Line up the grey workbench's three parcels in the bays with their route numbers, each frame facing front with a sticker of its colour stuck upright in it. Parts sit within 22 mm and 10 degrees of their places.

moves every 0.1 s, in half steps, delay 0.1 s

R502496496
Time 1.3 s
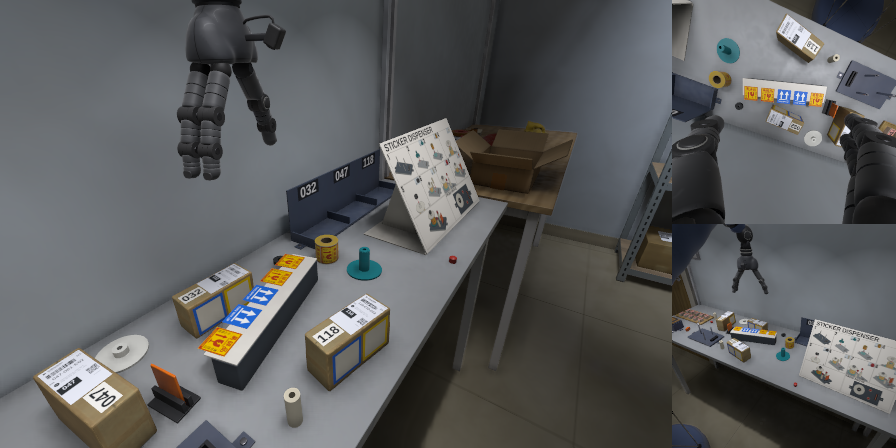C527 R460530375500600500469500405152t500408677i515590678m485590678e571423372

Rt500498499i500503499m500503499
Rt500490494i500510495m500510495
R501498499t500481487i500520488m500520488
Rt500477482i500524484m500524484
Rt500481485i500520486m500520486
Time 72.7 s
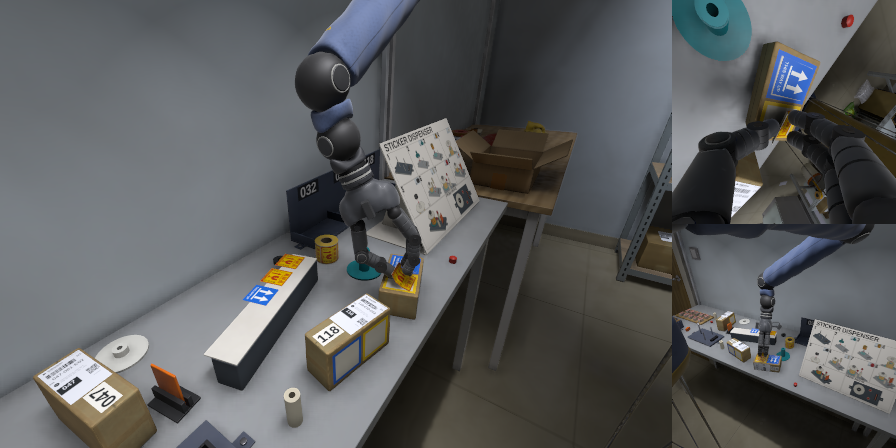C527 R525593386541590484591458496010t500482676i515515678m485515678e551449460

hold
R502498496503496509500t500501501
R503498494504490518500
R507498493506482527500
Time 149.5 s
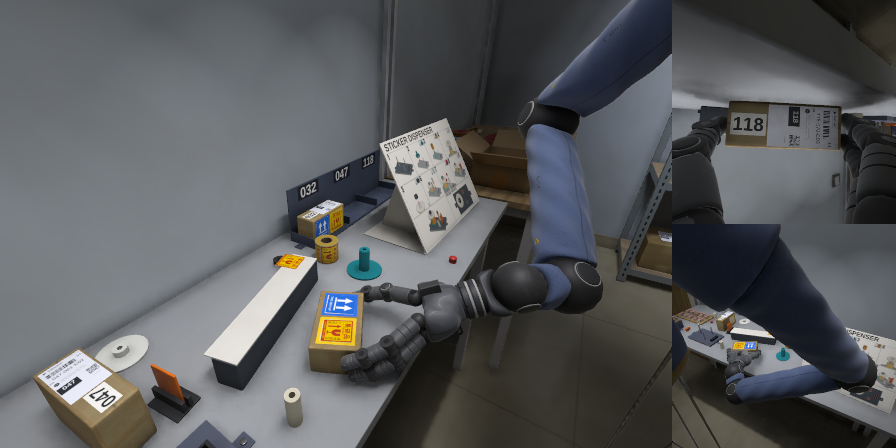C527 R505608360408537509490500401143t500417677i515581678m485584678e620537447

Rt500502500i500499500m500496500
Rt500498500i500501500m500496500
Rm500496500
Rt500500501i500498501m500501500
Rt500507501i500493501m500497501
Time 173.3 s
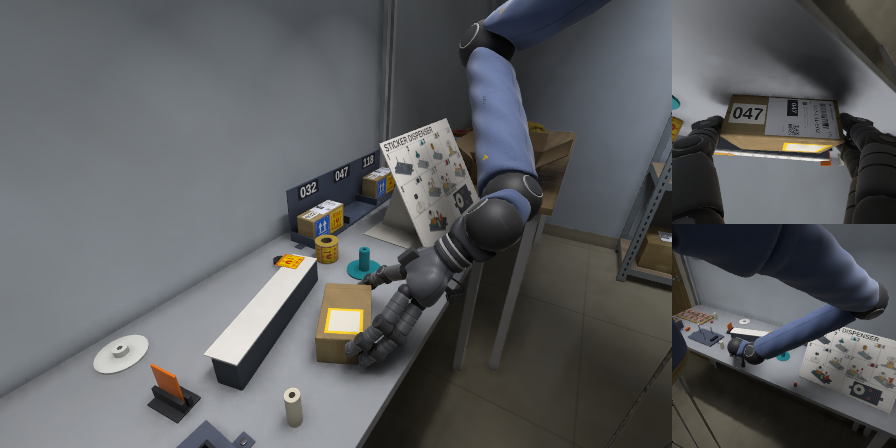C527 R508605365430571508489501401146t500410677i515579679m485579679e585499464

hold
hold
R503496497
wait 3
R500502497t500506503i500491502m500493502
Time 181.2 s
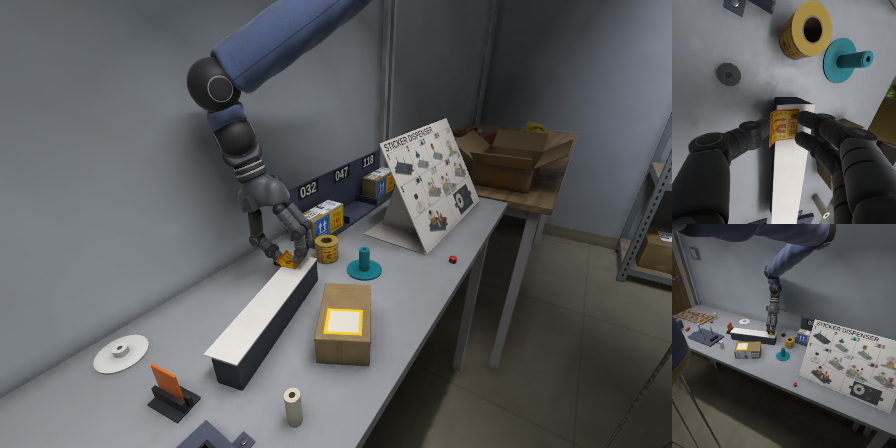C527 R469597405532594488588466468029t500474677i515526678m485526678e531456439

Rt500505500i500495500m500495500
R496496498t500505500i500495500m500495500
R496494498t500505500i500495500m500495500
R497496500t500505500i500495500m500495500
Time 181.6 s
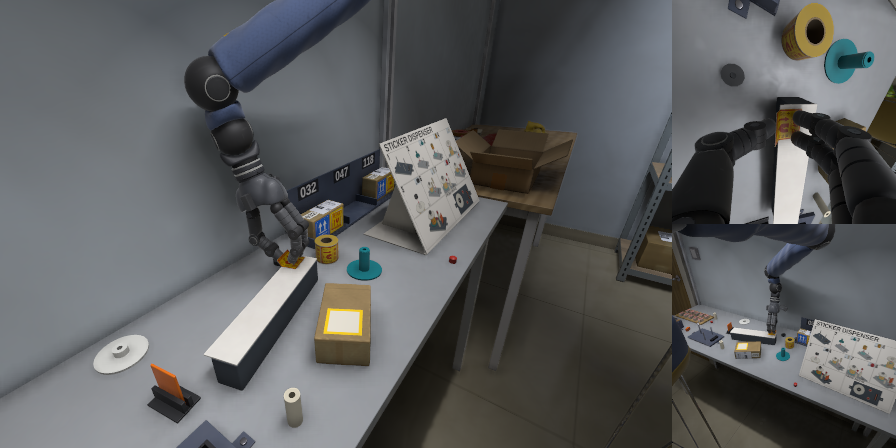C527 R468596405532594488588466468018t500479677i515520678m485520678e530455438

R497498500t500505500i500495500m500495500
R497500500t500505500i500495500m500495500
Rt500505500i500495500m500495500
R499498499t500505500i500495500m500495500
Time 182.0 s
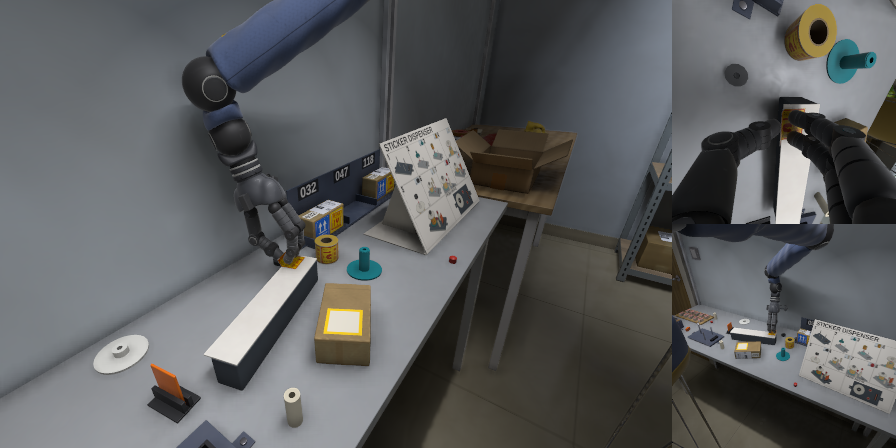C527 R467597406532594488588466468007t500485677i515514678m485514678e530456437

Rt500505500i500495500m500495500
Rt500505500i500495500m500495500
Rt500502499i500498499m500499499
Rt500504498i500497499m500497499
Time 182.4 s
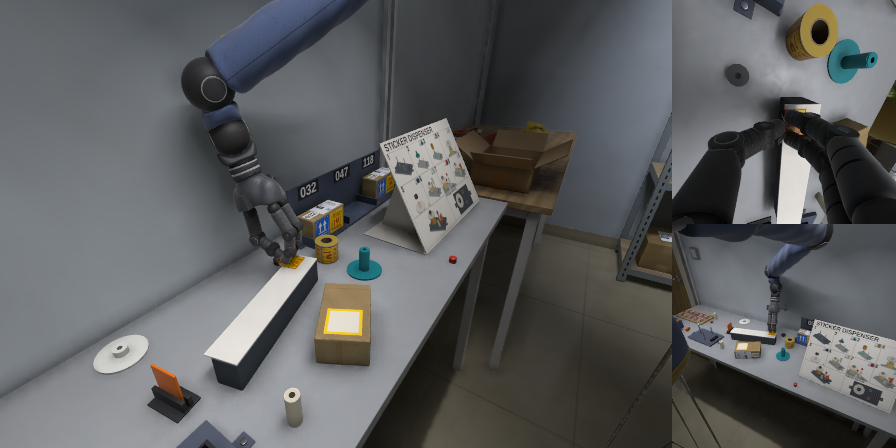C527 R466597406532594488588466468000t500490677i515509678m485510678e529456437

hold
hold
R503492497i500498499
R506484497
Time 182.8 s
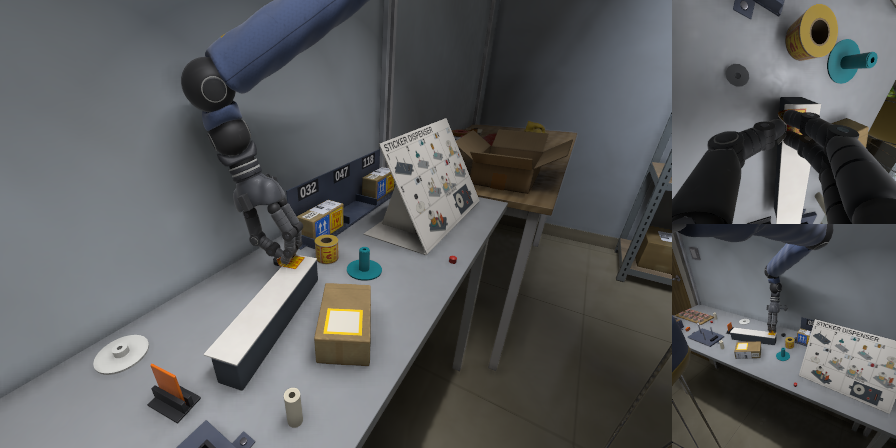C527 R467597406532594488588466468000t500490677i515508678m485509678e529456437

R511472495m500497499
R516464493
R516454493t500502499i500499500m500499499
R516448491e505470511
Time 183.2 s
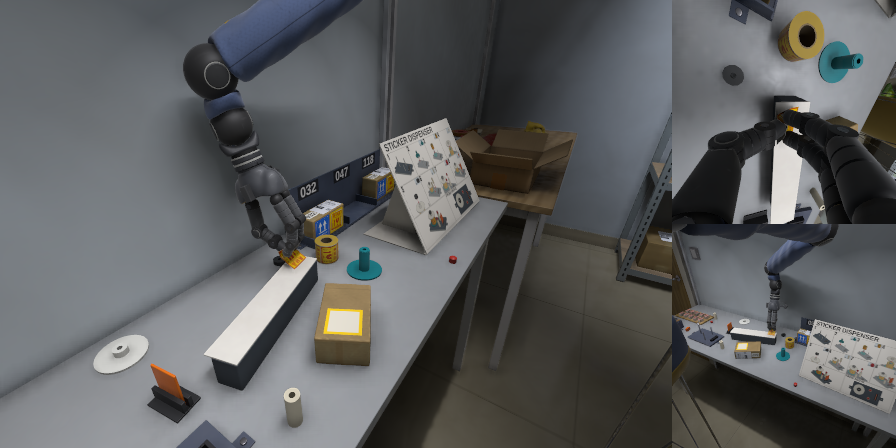C527 R469591405531594488588466468000t500491676i515508677m485508678e532452440

R516452482500498497500e492460497
R521462469500496494500m500499500e482460484
R530472447499492490500e478478474
R542478425496488487500e473492468
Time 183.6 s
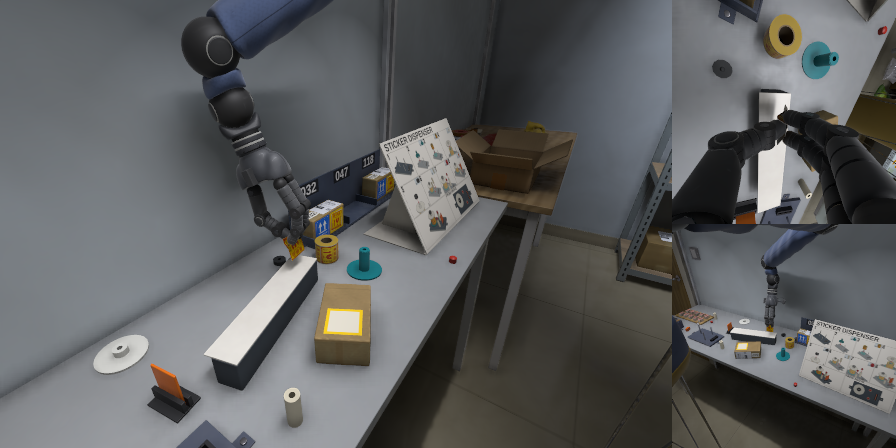C527 R473582400534593489588464469000t500491676i515508678m485509678e532443442

R555484407496484484500e459482451
R562492397498482483500i500498499e449482438
R562504394498484480500m500498499
R562514397496486482500t500503499
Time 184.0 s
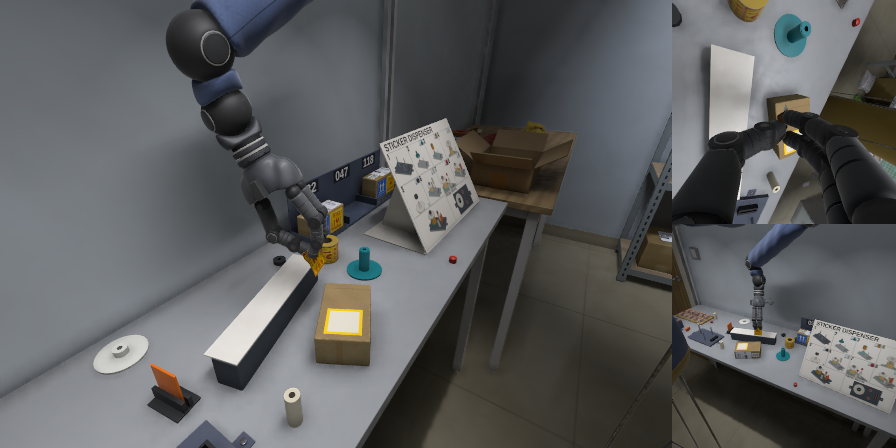C527 R484580380545589491587454481000t500491676i515508678m485509678e525439433

R558522407496486484500i500498499
R552528421496488487500t500502499
R536528442496492490500m500499500
R519528465497496494500
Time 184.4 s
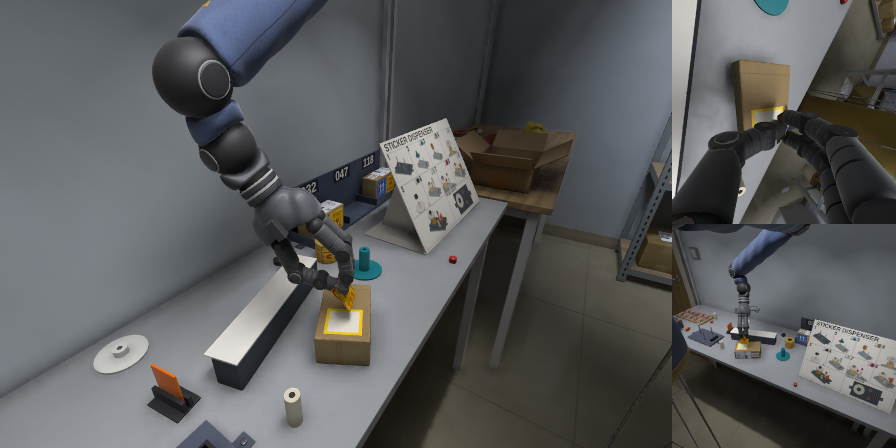C527 R496585361555583494582444490000t500491676i515508677m485508678e518446422

R505530485
R496532496t500502500i500499500
R490528498
R487520498
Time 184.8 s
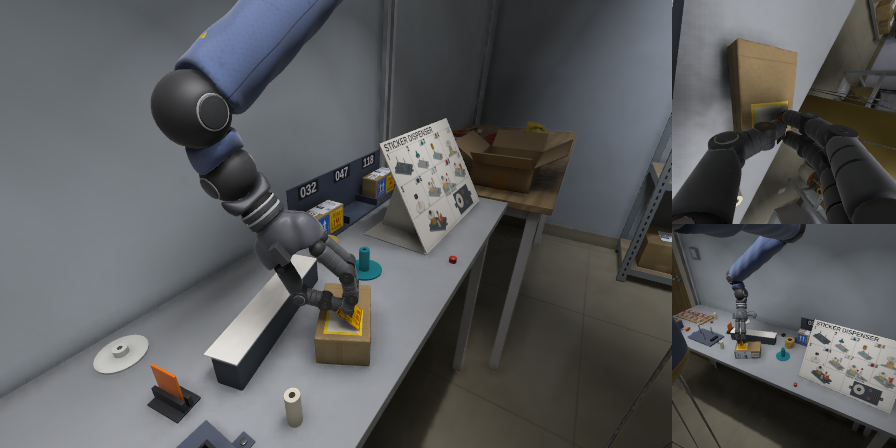C527 R496592358557582494581442492000t500491676i515508677m485509678e515452417

hold
R500500497i500497499m500498499
R501498499
hold
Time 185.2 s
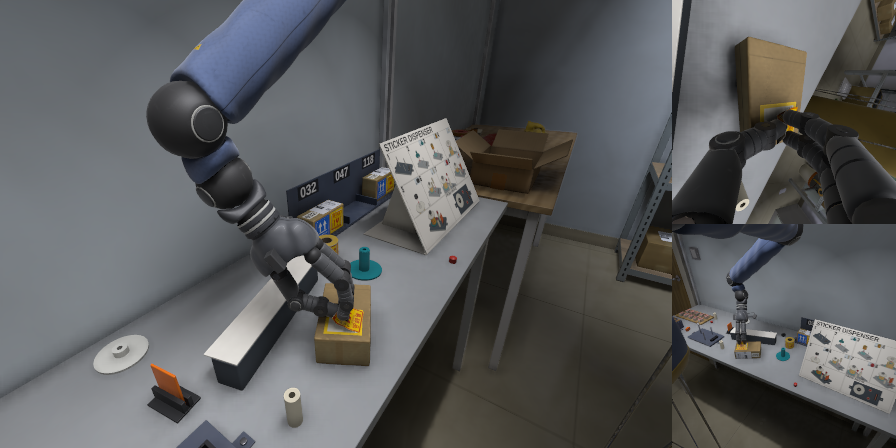C527 R495594358557582494582443492000t500491677i515508678m485509678e515454415

hold
hold
R500494497500502503500t500501500i500499500m500499500
R500492497498502504500t500501500i500501500m500500501
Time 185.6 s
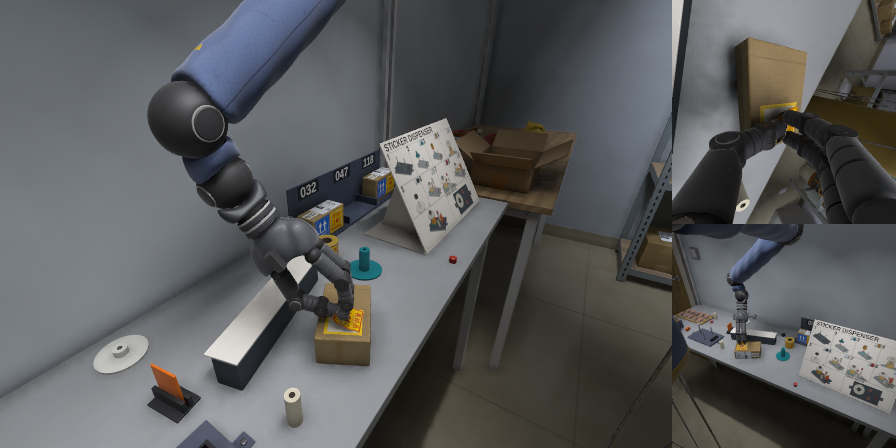C527 R495594358557582494582443492000t500491677i515508678m485509678e515454415

R503494497498500507500t500498500i500502500m500502500
R504496496500500508500t500497500i500503500m500503500
R502496496500498508500t500495500i500504500m500504499
R503496497500498508500t500493500i500506500m500505500e505490511
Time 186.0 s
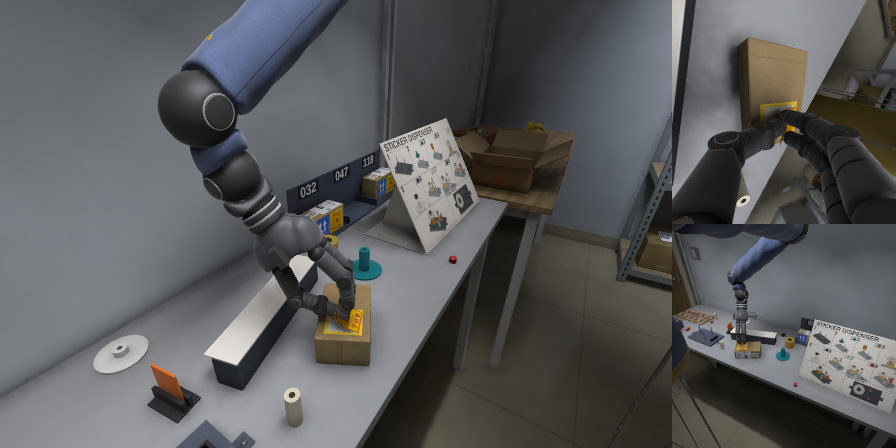C527 R495594358552585493585447492000t500489677i515510678m485510678e517453419

R506496497501500510500t500493500i500504500
R511492497501500510500t500494499i500503500
R511492497500500508500
R511494497500500508500
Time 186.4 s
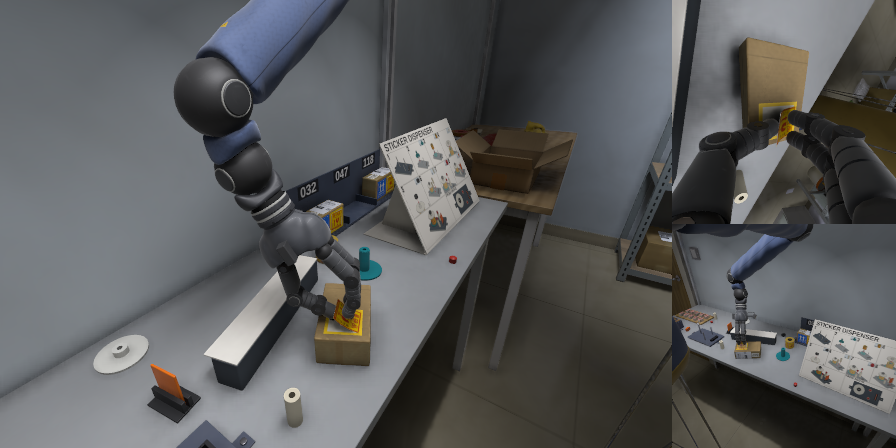C527 R496593358546588494588453492010t500482676i515514678m485515678e519450423

Rt500499500
hold
Rt500501501
hold
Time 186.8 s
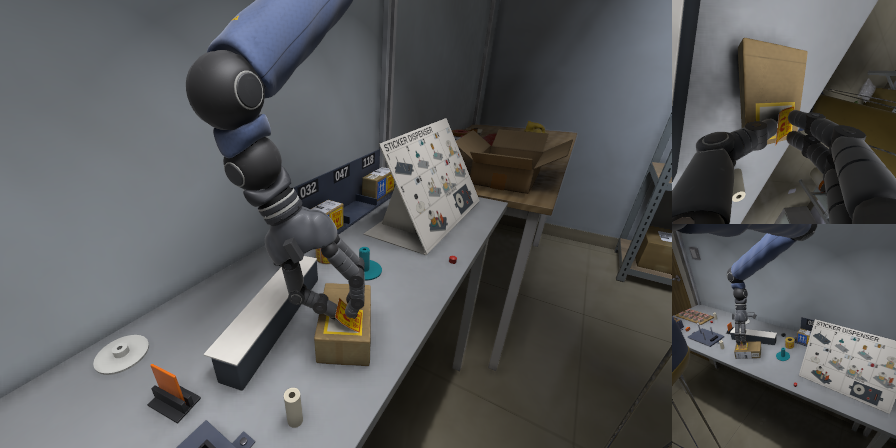C527 R497593358544590494589456492011t500481676i515515678m485515678e520449426

Rt500502501
Rt500502500
hold
R501498499501500501500
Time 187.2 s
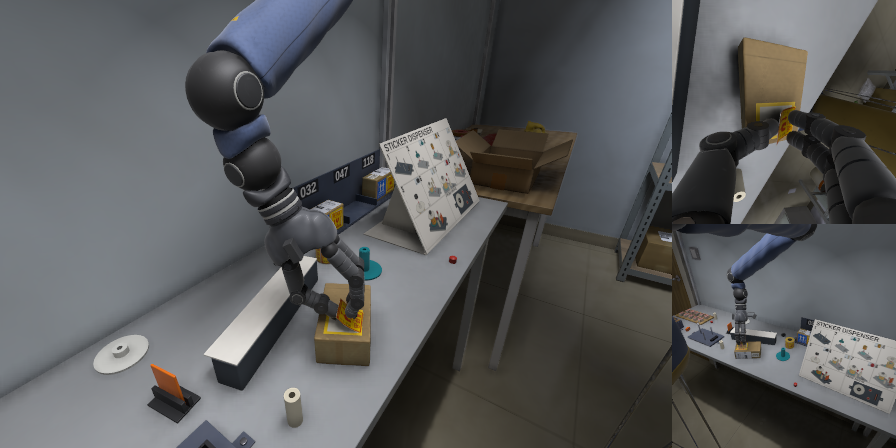C527 R497593358544590494589456492009t500483677i515515678m485515678e520449426

R500498497501498510500t500501500
R502498496501496518500
R503498497502492528500
R504500499503490538500
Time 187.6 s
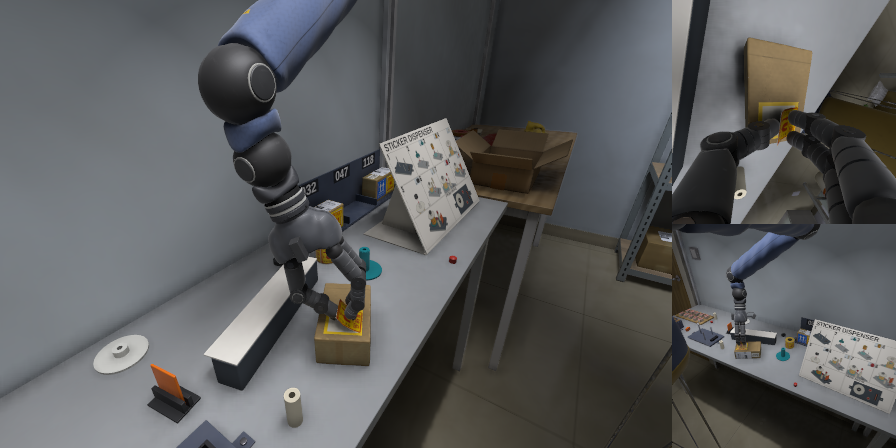C527 R496593358535594495593465494009t500484677i515515678m485515678e522448428

R507502496504494545500
R510504496504498548500e538494552
R510504496502500542500e534504542
R507502496502500534500e529508536
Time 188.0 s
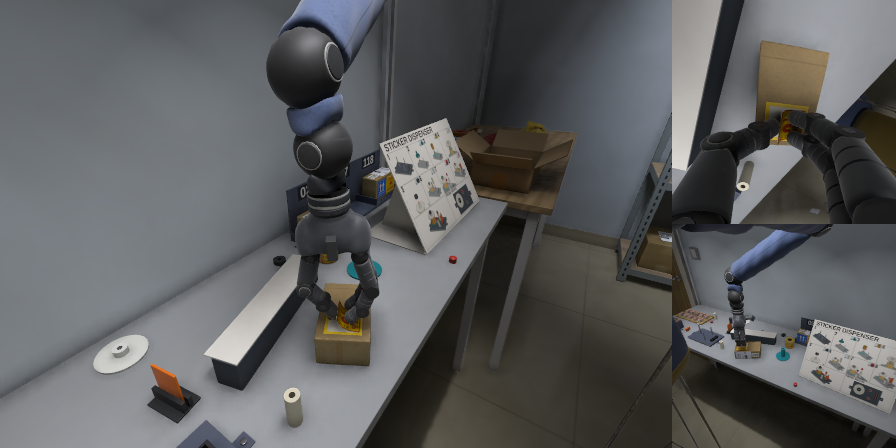C527 R497594358503600500600497497008t500484677i515515678m485515678e529446438

R506506497499500523500e521510522
R503506497501500513500t500500499
R503508497501500507500
R502508496500500506500i500501501
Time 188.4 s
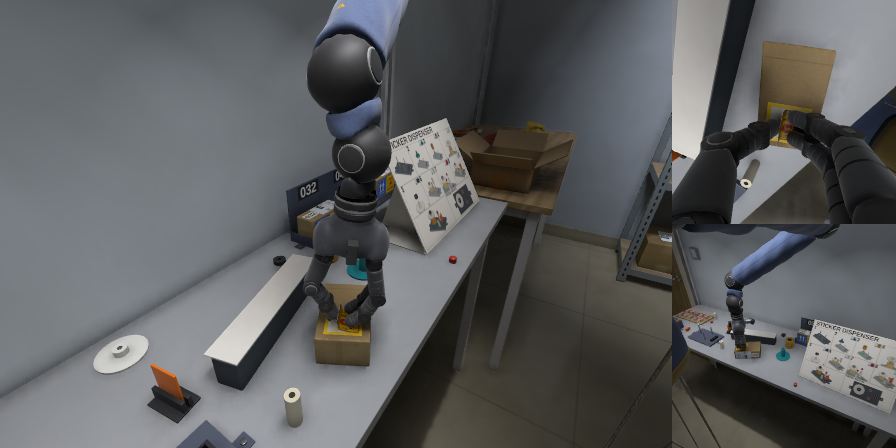C527 R497596358488599501599512498008t500484677i515514677m485514678e532447442

R501506499
Ri500503502m500502501
Rt500501500i500504502m500503501
Ri500505503m500503502
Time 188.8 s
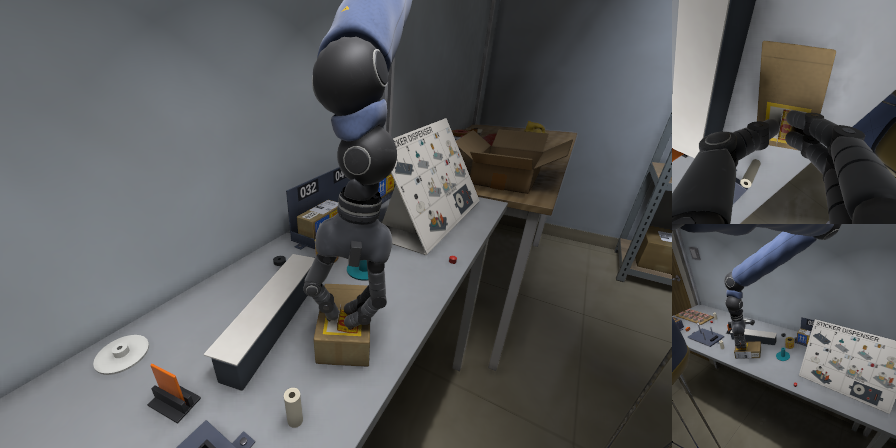C527 R497596358486599501599514497007t500483676i515512676m485513677e533448442

Rt500497500i500510503m500508502
R496504498t500486500i500520503m500519502
R493504498t500483499i500524502m500522501
R492502497t500484499i500526503m500523502
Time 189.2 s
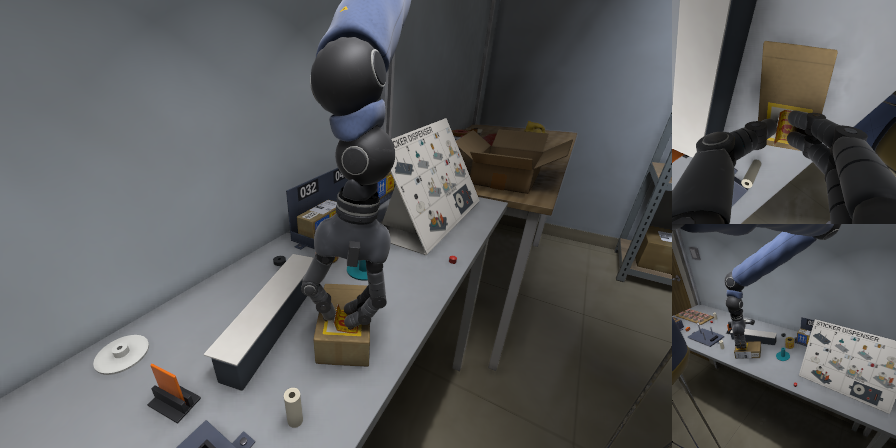C527 R497596358487599501599513497016t500478677i515515676m485516676e533448442

R489498497t500486499i500526504m500523503
R493502498t500498500i500521503m500518502
R496504498t500504501i500516503m500514503
R500504500t500506501
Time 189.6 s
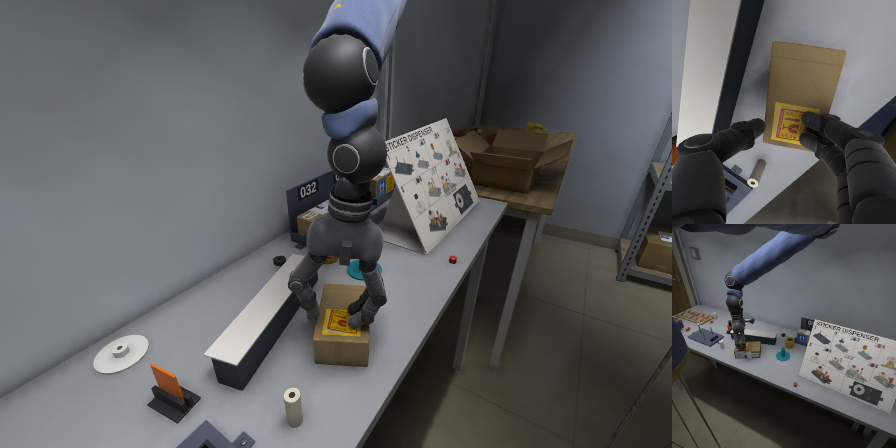C527 R494595358486599501599514497045t500465676i515533677m485533677e532447442

Ri500510503m500508503
Ri500508503m500505502
Ri500506503m500504502
Ri500505503m500502502
R504508499i500504503m500501502
R501502499i500504502m500501502
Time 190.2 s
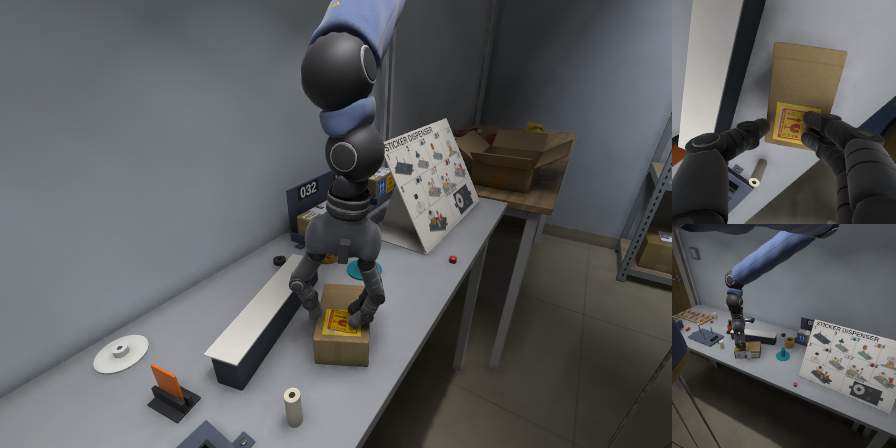C527 R494595358487599500599513497042t500470677i515534679m485534678e532447442

R500494497i500503502m500500502
R494494500500502503500i500502501m500499501
R487496501499504501500i500499500m500496499
R487504501500504500500i500496499m500495498
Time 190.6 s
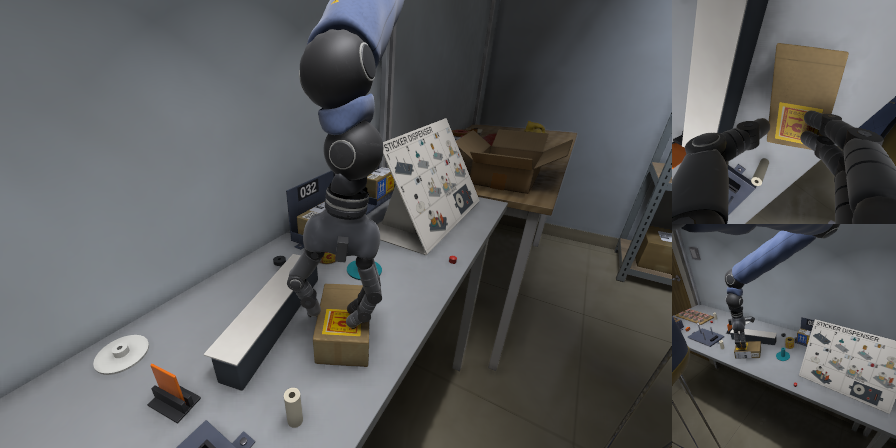C527 R493594358486599500599514496043t500470677i515536680m485534680e532446442

R494510500i500495499m500495498
R497510497i500494499
Ri500495499
R496502498i500494500
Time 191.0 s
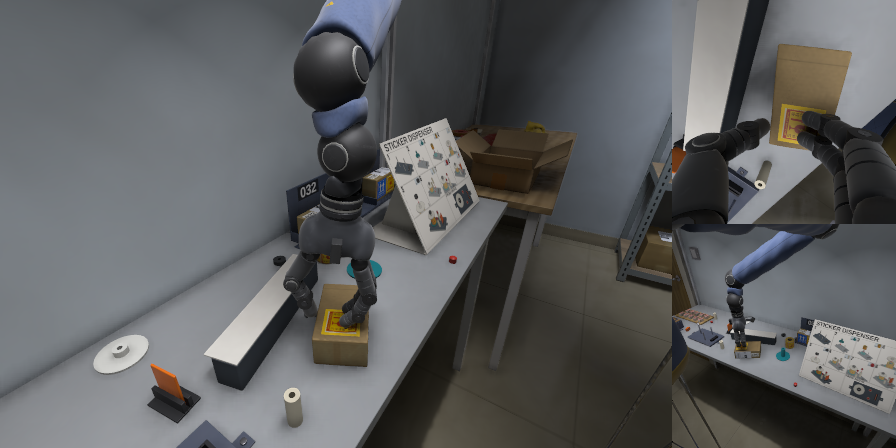C527 R491595358487599501599513495038t500470677i515532678m485529678e532447441

R497492500i500495500
R490490501500502503500
R479492501499504501500i500499500
R482502498499504501500i500501500
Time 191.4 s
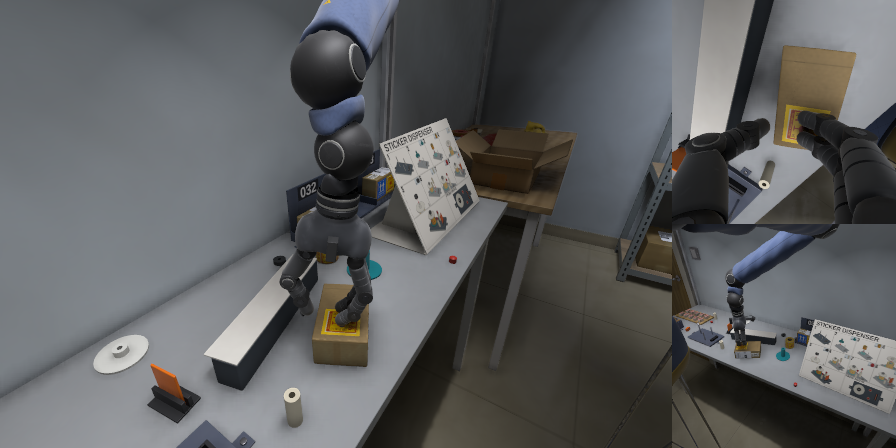C527 R489594359486599501599514494035t500470677i515527678m485529678e532447441

R492510497
R499510499
Ri500502500
R501496499
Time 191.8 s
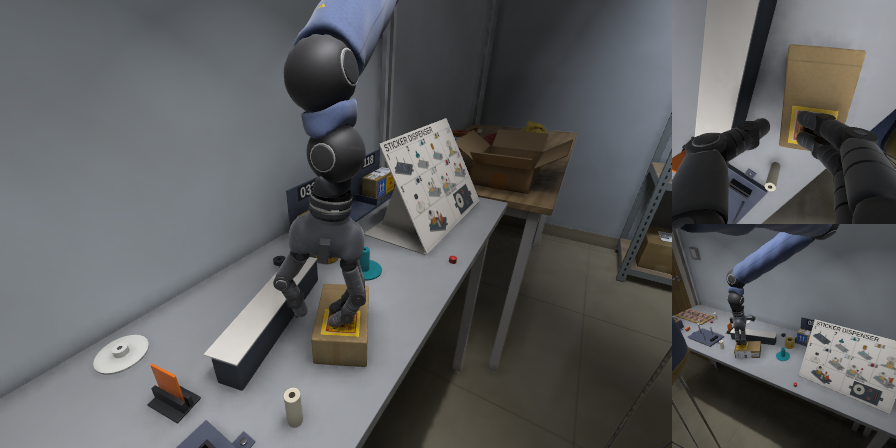C527 R487595359486599500599514493035t500470677i515527678m485528678e532448441

R501484499i500503501
R506468497501502501500
R516454496i500501500e505468511
R518462496500502500500
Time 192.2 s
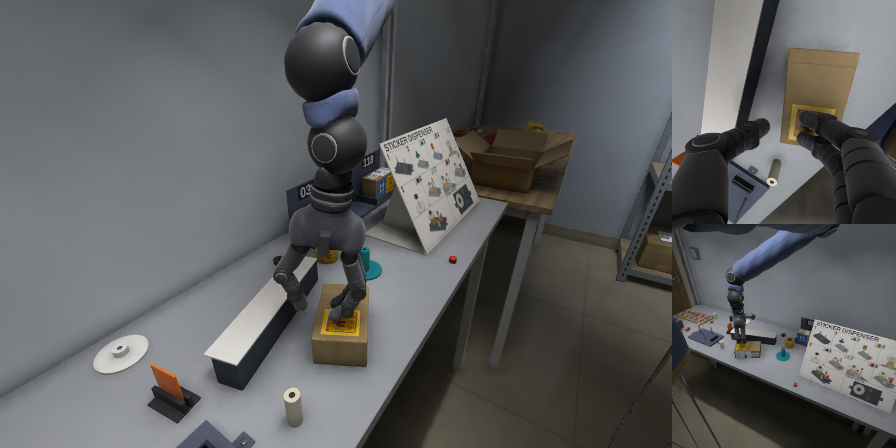C527 R488591359486599501599514492036t500470677i515529678m485529678e532446442

Ri500499500
R503496497
hold
Rt500499500i500501500m500501500
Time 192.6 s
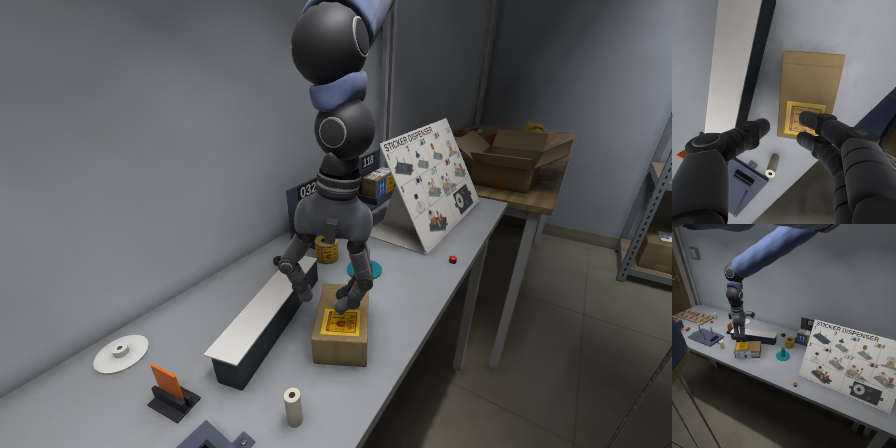C527 R490588359486599501599514491036t500470677i515528678m485529678e533442443

R503496497500504503500t500490500i500510500m500510500
R506490497500508506500t500482500i500518500m500518500
R511486500500516511500t500475500i500525500m500525500
R514484500498522518500t500473500i500528500m500527500
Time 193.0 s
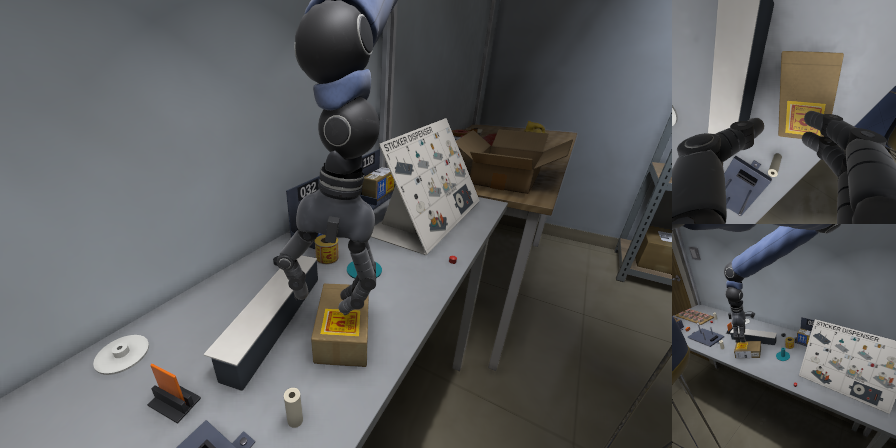C527 R490587359483599501598517487059t500458677i515539678m485540678e534442444

R520484501495528524500t500473500i500529500m500528500
R524482502494532525500t500472499i500528499m500528499
R527482499492534527500t500472499i500525500m500526500e529520530
R528486498489534527500t500476498i500526497m500526497e533528529
